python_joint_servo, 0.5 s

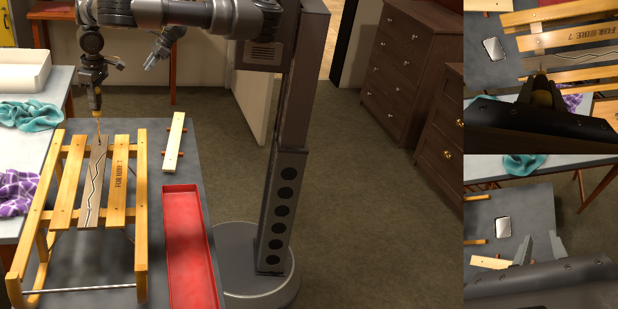R joints 81 64 -123 121 -18 -38 -77, 478 -341 995, 55 17 -82, 30 -95 1, 34. L joints 97 22 -112 90 -71 7 146, 556 192 1079, 0 0 -100, 20 98 0, 29. Torso joints 917. Base. Camera 179 1481 1744, -5 -84 -54, -100 0 8
right.servo_j([1.411, 1.125, -2.141, 2.119, -0.311, -0.667, -1.341])
right.gripper.move(0.034)
left.servo_j([1.696, 0.388, -1.951, 1.576, -1.238, 0.116, 2.551])
left.gripper.move(0.029)
torso.move(0.917)
base.move(0.000, 0.000, 0.000)

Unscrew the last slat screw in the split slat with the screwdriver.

right.servo_j([1.412, 1.126, -2.141, 2.121, -0.312, -0.668, -1.341])
left.servo_j([1.745, 0.423, -1.954, 1.623, -1.253, 0.143, 2.397])
left.gripper.move(0.000)
